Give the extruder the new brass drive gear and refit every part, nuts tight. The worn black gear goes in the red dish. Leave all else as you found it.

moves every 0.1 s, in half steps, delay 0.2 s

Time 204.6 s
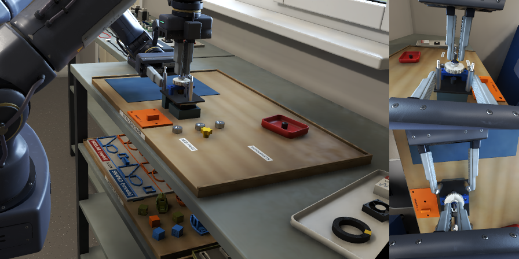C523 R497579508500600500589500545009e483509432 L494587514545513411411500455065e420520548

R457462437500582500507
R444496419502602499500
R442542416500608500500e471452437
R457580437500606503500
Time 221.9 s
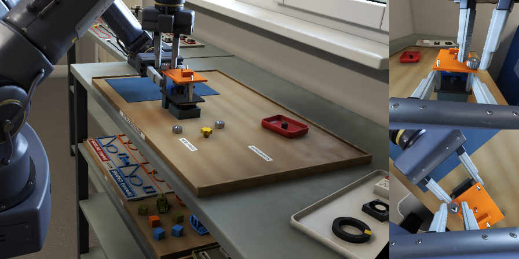C523 R487578512500600500599500511026e478507436 L494587514545513412411500455065e420520548

R500500497500380500500
R498498497500378500500
R498498497500380500500
R499500498500376500500
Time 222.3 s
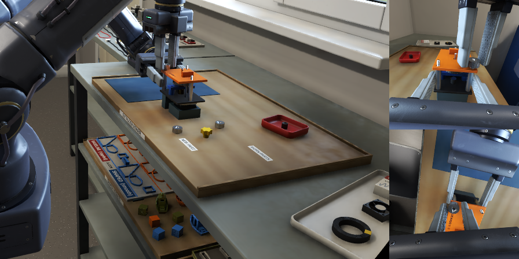C523 R487578512500600500555500584026e483511435 L494587514545513412411500455065e420520548

R500500497500378500500e523526498
R499498498500380500500
R499498498500380500500
R499498498501386502474
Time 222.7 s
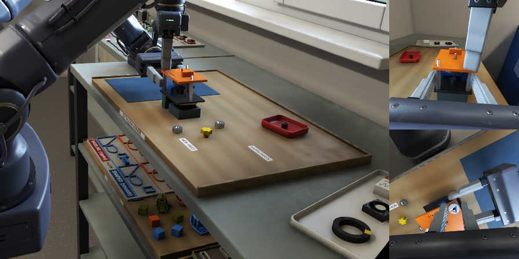C523 R487578513500600500478500598026e486514434 L494587514545513412411500455065e420520548

R500500497501430502500
R500500497500474500500
hold
hold
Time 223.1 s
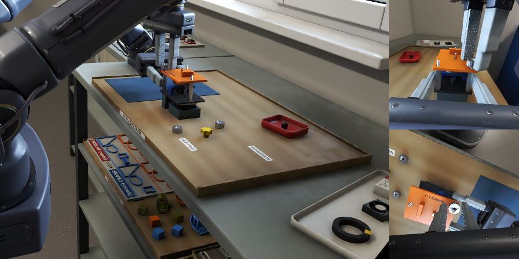C523 R487578512500600500418500557026e489517434 L494587514545513412411500455065e420520548

hold
hold
hold
R498498497502550499500
R498498497502600499500e493488500
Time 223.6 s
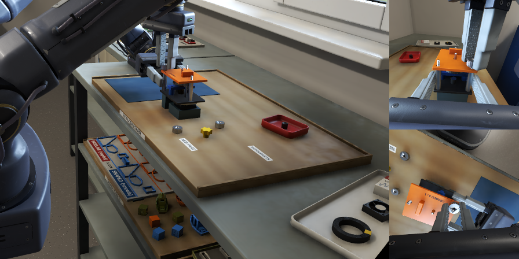C523 R487578513500600500417500555019e489517434 L494587514545513412411500455065e420520548

R498498497500622500500
R499498498500622500500
R499498498500620500500
R499498498500620500500
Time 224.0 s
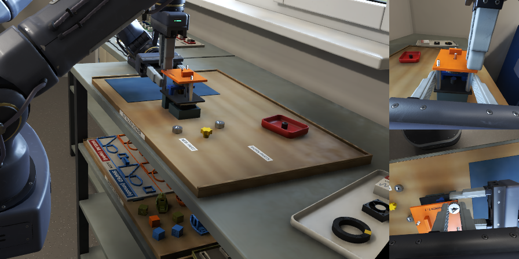C523 R487578512500600500472500596019e487515434 L494587514545513411411500455065e420520548

R499498498500622500500
R499498498500622500500
R499498498500622500500e484488505
R499498498500622500500
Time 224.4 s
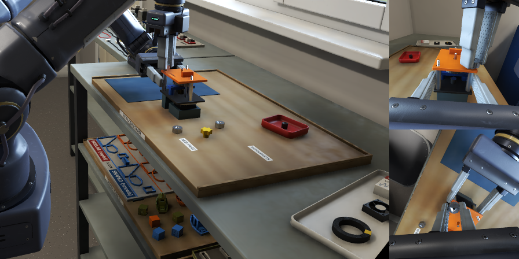C523 R487579512500600500557500582019e483510434 L494587514544513411411500455065e420520548

R499498498500622500500
R499498498500624500500
R499498498500622500500
R499498498500620500500
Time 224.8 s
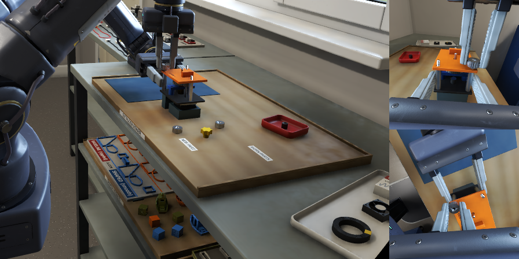C523 R487579512500600500600500507019e478507435 L494587514544513411411500455065e420520548

R500498500500620500500
R502498499500622500500
R502498499500622500500e480492507
R502498499502622499500
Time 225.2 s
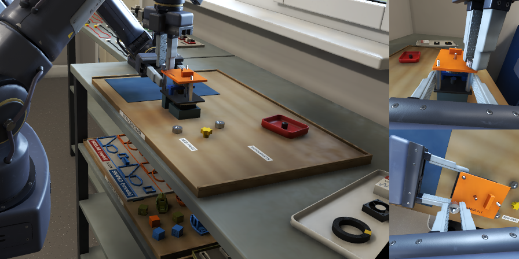C523 R487579512500600500559500419019e471503438 L494587514544513411411500455065e420520548

R502498499502622499500
R500498497502620499500
R500498497499622498500
R500498497500622500500
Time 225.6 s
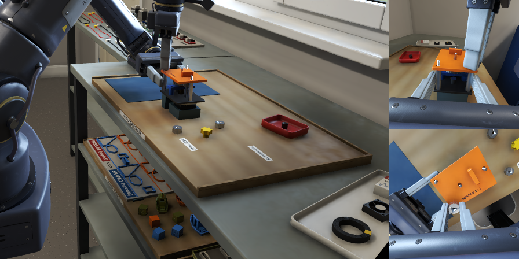C523 R487579512499600500485500401019e468501439 L494587514544513411411500455065e420520548

R500498497500622500500
R500498497499622498500e477496512
R500498497499622498500
R500498497500612500510
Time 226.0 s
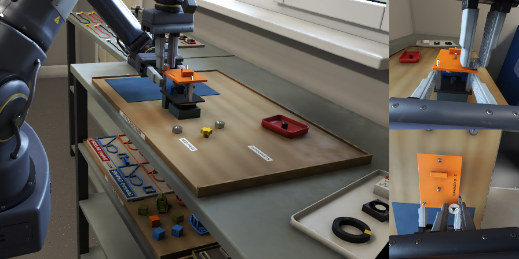C523 R487579513499600500413500451019e461499441 L494587514544513411411500455065e420520548

R500498497500570500507
hold
hold
R498498497500500500500
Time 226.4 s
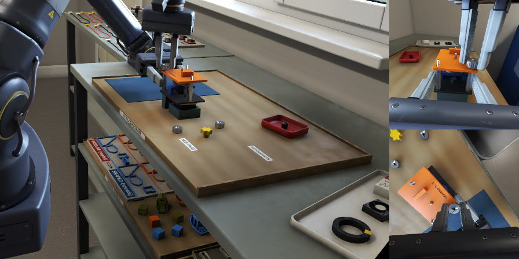C523 R487579513500600500401500514029e457498443 L494587514545513411411500455065e420520548

hold
hold
R500500497
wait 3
R499498498500450500500
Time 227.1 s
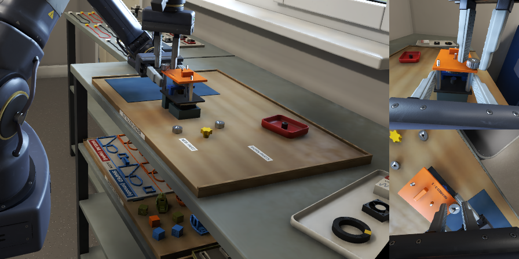C523 R487579512500600500401500514026e457498443 L494587514545513411411500455065e420520548

R499498498500400500500
R500498497500380500500
R500498497500380500500
R498498497500380500500
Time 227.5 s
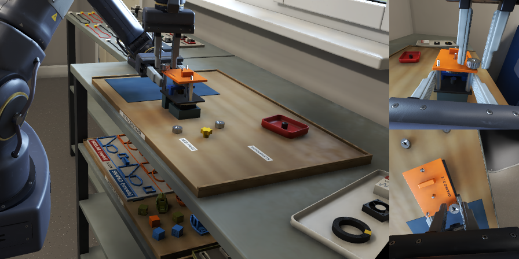C523 R487579513500600500405500468026e459499442 L494587514545513411411500455065e420520548

R498498497500380500500
R499500498500378500500e535512487
R499498498501380502500
R500498497501380502500
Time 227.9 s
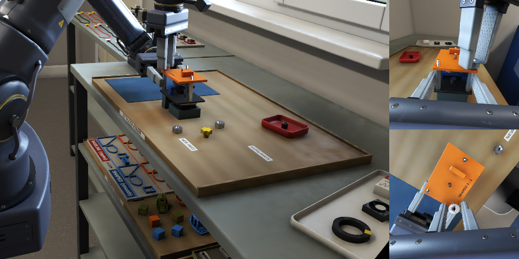C523 R487579512500600500477500403026e466501439 L494587514545513411411500455065e420520548

R500498497500378500500
R498500497500380500500
R498500497500380500500
R499500498500378500500
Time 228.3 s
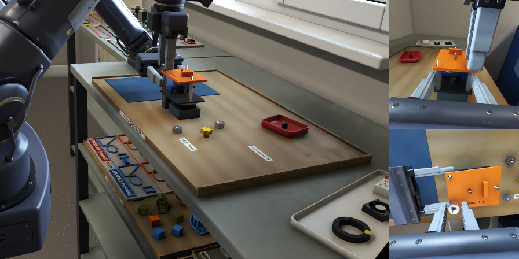C523 R487578512500600500552500415026e471502438 L494587514545513411411500455065e420520548

R499498498500376500500
R500498497500378500500
R500498497500380500500e527522493
R499500498500378500500
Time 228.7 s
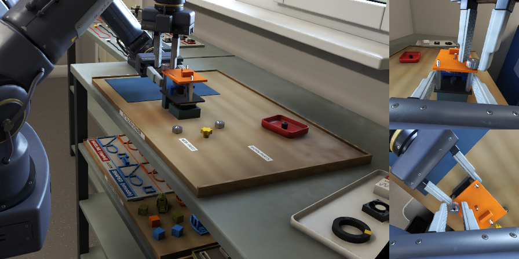C523 R487578512500600500600500499026e477506436 L494587514545513411411500455065e420520548

R499500498500378500500
R499498498500378500500
R499498496500378500500
R499500496500380500500
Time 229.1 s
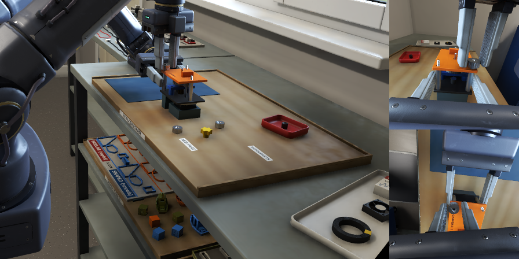C523 R487579513500600500571500570026e481509435 L494587514545513412411500455065e420520548

R499500498501378502500
R499498498500378500500e523526498
R499498498500378500500
R498500497500380500500
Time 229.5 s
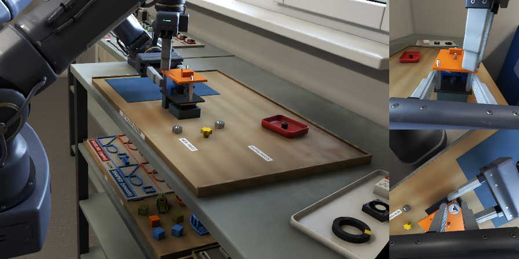C523 R487579512500600500489500599026e485513434 L494587514545513412411500455065e420520548

R499498498501388502474
R500498497500428500500
hold
hold
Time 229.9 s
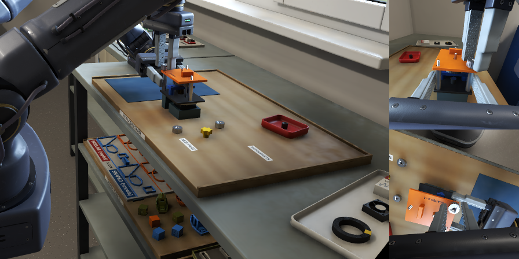C523 R487579512500600500420500560026e489517434 L494587514545513412411500455065e420520548

R500498497500500500500
hold
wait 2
R499498498502550499500
R499500498502600499500
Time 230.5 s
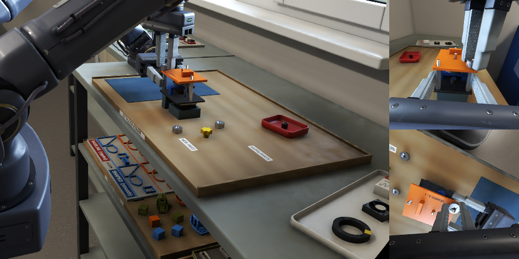C523 R487579513500600499417500555019e489518434 L494587514545513412411500455065e420520548

R499500498500618500500e488486501
R499500498500620500500
R499500498500620500500
R499500498500620500500
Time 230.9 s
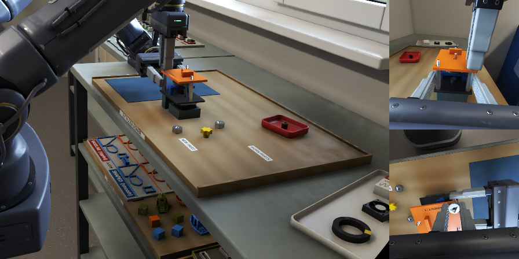C523 R487579512500600500471500596019e487515434 L494587514545513411411500455065e420520548

R499500498500622500500
R499498498500622500500e484486502
R499498498500620500500
R499500498500620500500
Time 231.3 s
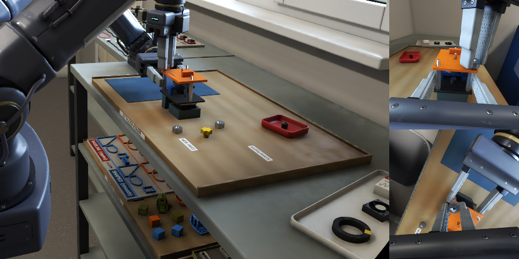C523 R487579512500600500558500582019e483510435 L494587514545513411411500455065e420520548

R499498498500622500500
R499498498499620498500
R500498500499620498500
R500498500500622500500e480490507
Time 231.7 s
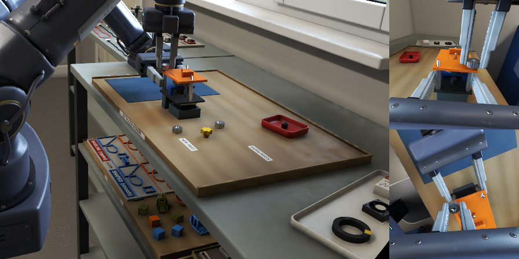C523 R487579512500600500600500496019e477506436 L494587514544513411411500455065e420520548

R500500500502624499500
R502500499502624499500
R502498499502622499500
R502498499500622500500
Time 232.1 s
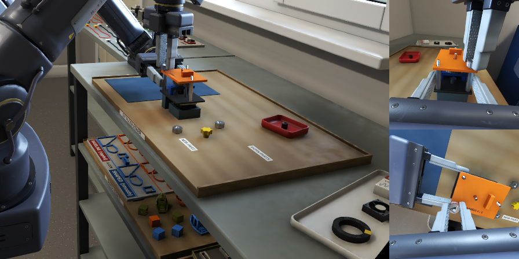C523 R487579512500600500567500426019e473504437 L494587514544513411411500455065e420520548

R502498499499622498500
R500498497500622497500
R500498497500622497500e477494509
R500498497500622500500
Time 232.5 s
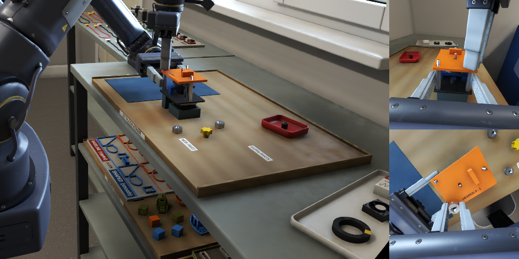C523 R487579512499600500484500401019e468501439 L494587514544513411411500455065e420520548

R500498497500624500500
R500498497500622500500
R500498497500622500500
R500498497499612498510
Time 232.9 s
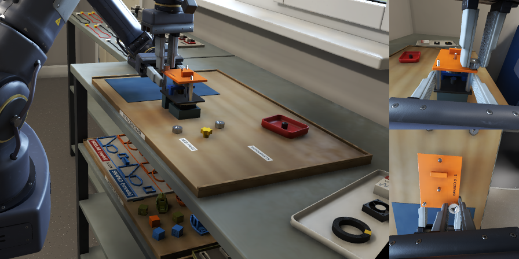C523 R487579513500600500413500451019e462500441 L494587514545513411411500455065e420520548

R500498497499570498507
R500498497500526500500
hold
hold
